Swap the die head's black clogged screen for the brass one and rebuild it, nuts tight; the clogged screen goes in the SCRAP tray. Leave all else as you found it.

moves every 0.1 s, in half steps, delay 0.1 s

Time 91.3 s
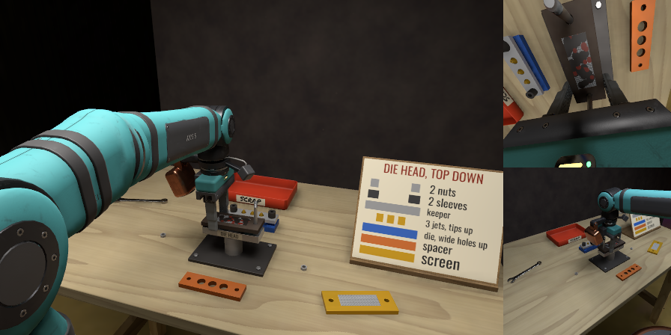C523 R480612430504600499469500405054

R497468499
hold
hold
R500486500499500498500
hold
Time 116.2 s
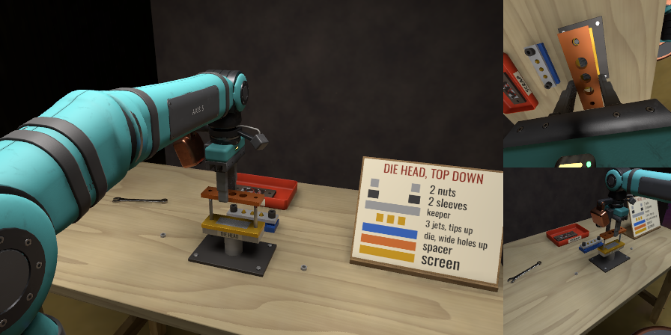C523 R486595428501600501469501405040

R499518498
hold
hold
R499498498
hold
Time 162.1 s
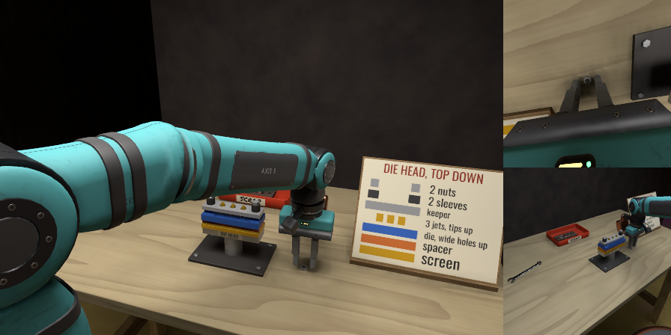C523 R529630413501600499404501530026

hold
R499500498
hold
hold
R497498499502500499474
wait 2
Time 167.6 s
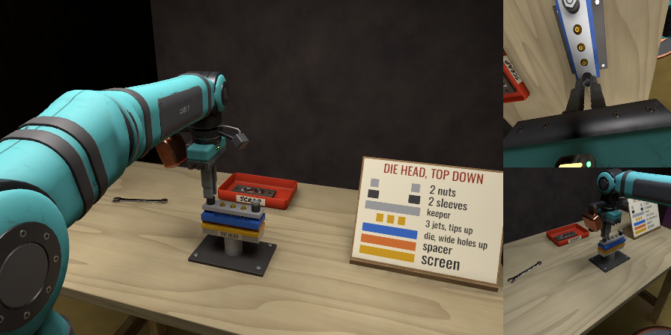C523 R476595431501600501455501411012

R502500499502638499500
R501500499501638499500
R501500498501638498500
R501500498501638498500
R500500498500638498500
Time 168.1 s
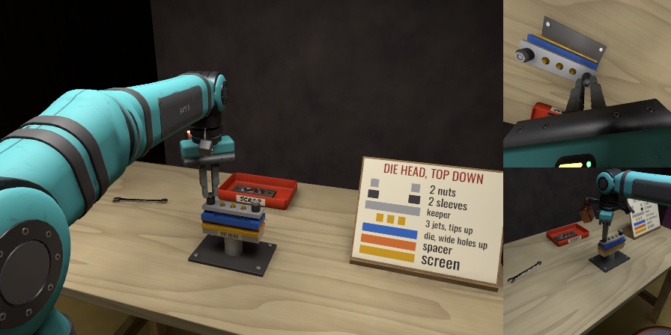C523 R476595431501600500401501487012

R500500498500638498500
R500500498500638498500
R499500498499638498500
R501500497499638498500
R500500497499638499500
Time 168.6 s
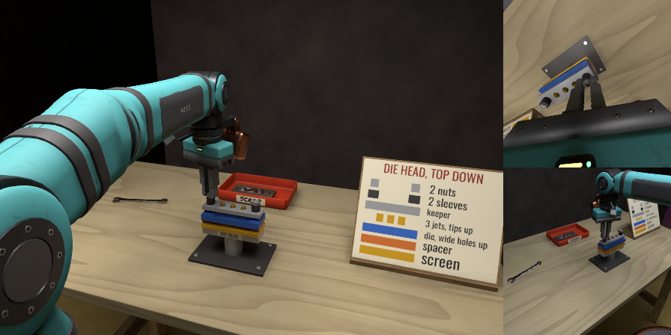C523 R476595431500600499434501575012

R500500497498638499500
R499500497498632499500
R500500498498594500500
R500500498498552500500
hold
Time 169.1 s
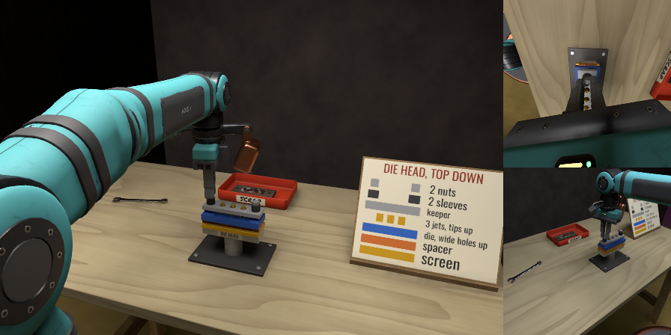C523 R476595431499600499515501599012

hold
hold
hold
R500500498500500500510
hold
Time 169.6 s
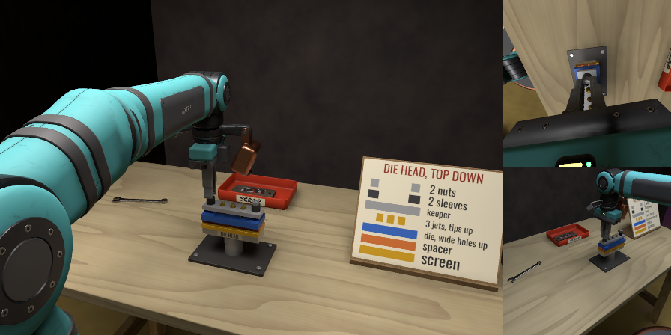C523 R476595431499600499520501598022

hold
hold
R500498498500476500500
R500498498500434500500
R500498498500394500500
R500498498500370500500
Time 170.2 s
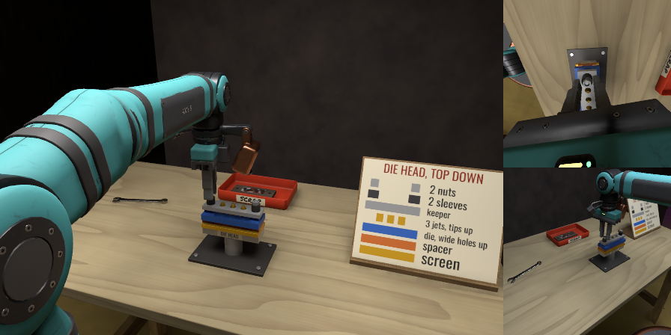C523 R476596431499600499501501600022

R500496496500364500500
R501496498500362500500
R499496497500362500500
R500498497500362500500
R500498497500364500500
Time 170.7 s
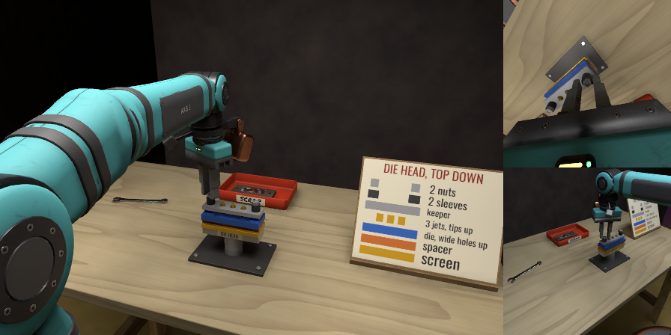C523 R476595431501600498418502557022

R501498497500364500500
R500498500500364500500
R500498500500362502500
R500498500500362502500
R501496498499362502500
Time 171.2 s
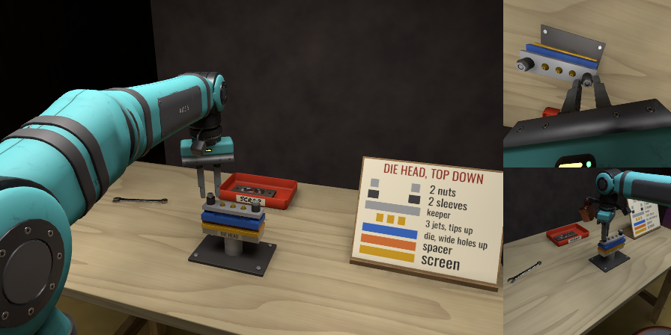C523 R476595432502600500407502464022

R499496497500362500500
R500496497500362500500
R499498498500386500500
R499498498500428500500
hold
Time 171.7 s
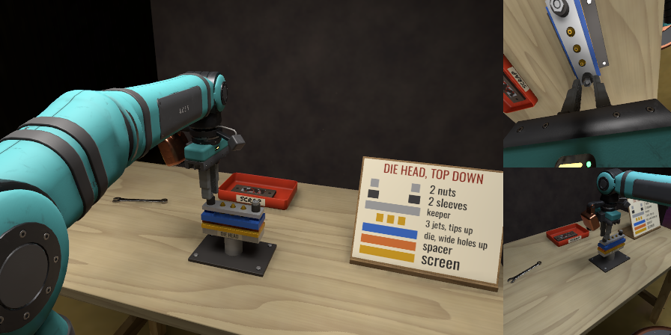C523 R476595432501600501473501404022

R500498498
hold
hold
R500498498500500500478
hold
hold
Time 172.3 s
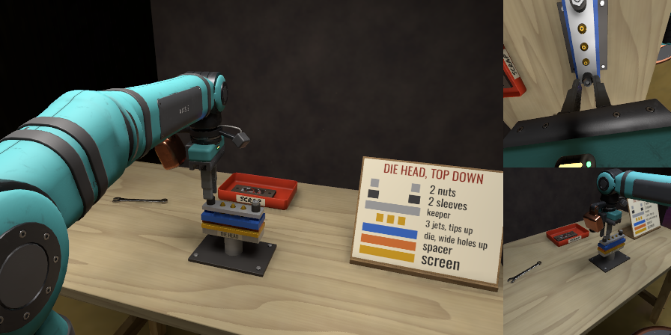C523 R476595431501600501481501402013

hold
R500498500500508500500
R500498500502546500500
R500498500502590500500
R502498500502624500500
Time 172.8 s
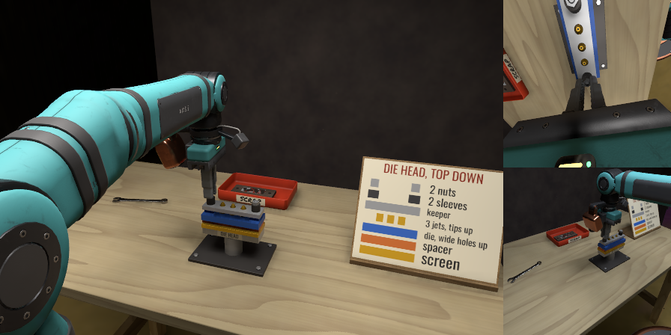C523 R476595431501600501462501408012

R502498499502638499500
R502498499502642499500
R501498499501644499500
R501498498501644498500
R501498498501644498500
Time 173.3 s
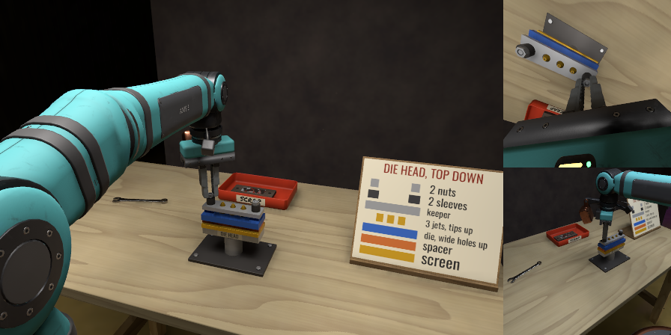C523 R476595431501600499402501482012

R500498498500644498500
R500498498500642498500
R500498498500642498500
R499498498499642498500
R500498497500642497500
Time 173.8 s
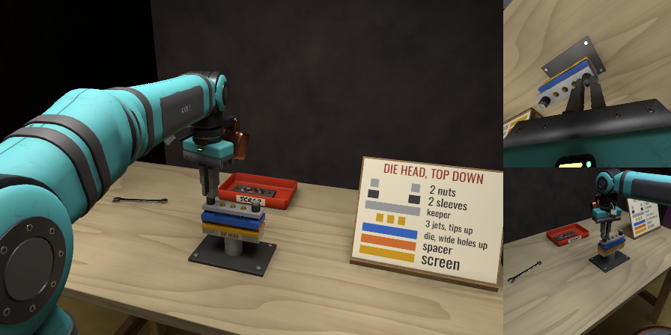C523 R476595431500600498433501574012

R500498497500642497500
R499498497498642499500
R499498497498644499500
R498498498498644500500
R500498498498636500500
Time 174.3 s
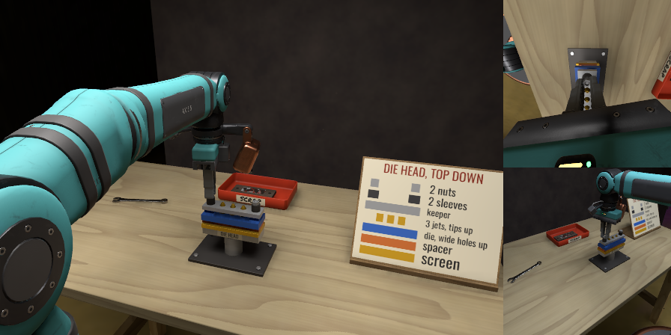C523 R476595431499600499528501596012

R499498498500596500500
R499498498500552500500
hold
hold
hold
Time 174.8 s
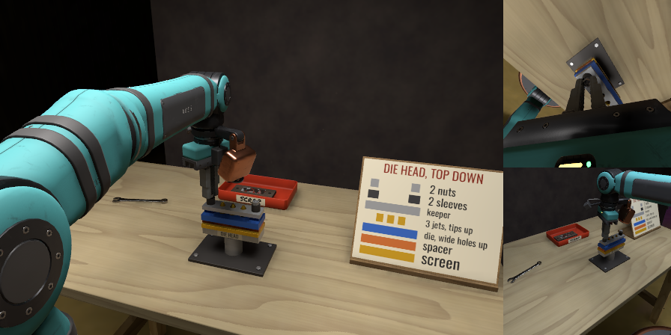C523 R476595431499600500566501576012

hold
R499498498500500500510
hold
hold
hold
R500498497500476500500
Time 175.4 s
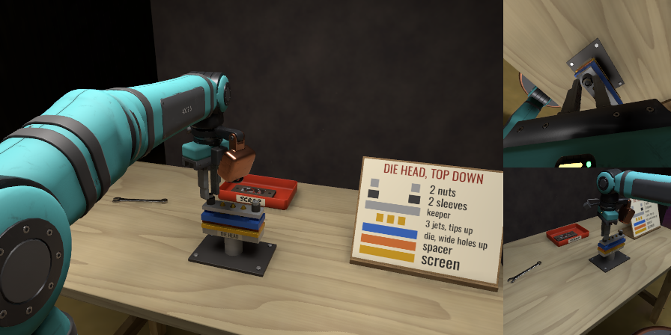C523 R476595431499600499566501575022

R500498497500430500500
R500498497500388500500
R501498497500364500500
R501498497500356500500
R500498498500354500500
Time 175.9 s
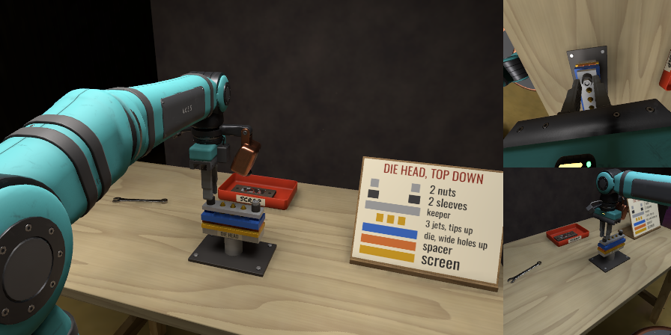C523 R476595431499600498501502600022

R500498498500352500500
R498496498500354500500
R499496497500354500500
R500496497500354500500
R501498499500352500500
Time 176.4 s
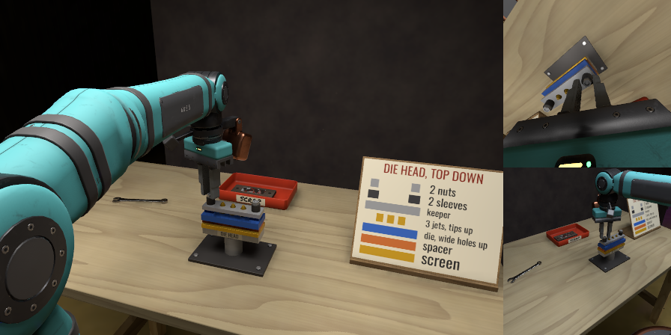C523 R476595431501600498414502551022

R502498499501352502500
R499498498501354502500
R500498498500358502500
R500498498500360500500
R500498500500360500500
